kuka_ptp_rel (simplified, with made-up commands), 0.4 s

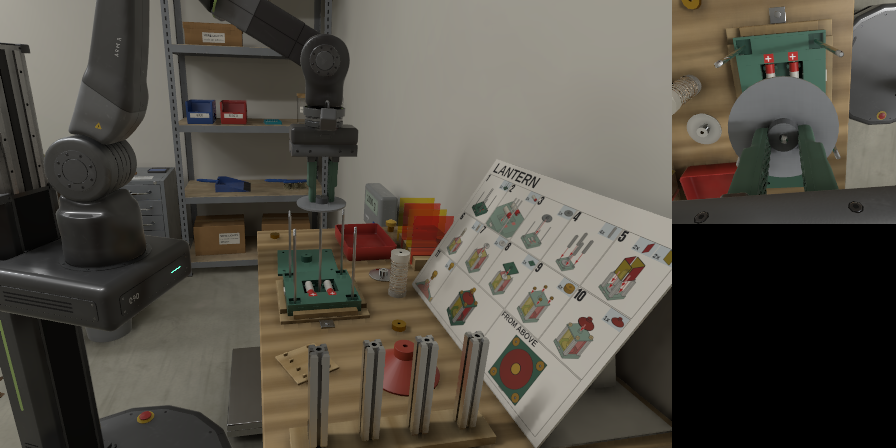R joints -14 25 93 3 63 78, 490 51 209, -3 4 -100, -91 -42 1, 22. Torso joints 479. Base. Camera 688 -660 406, -22 92 -32, 97 24 3

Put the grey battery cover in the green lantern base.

PTP_REL {A1 9.50, A2 4.58, A3 -6.58, A4 18.39, A5 10.57, A6 -15.72}
GRIP(19.7)
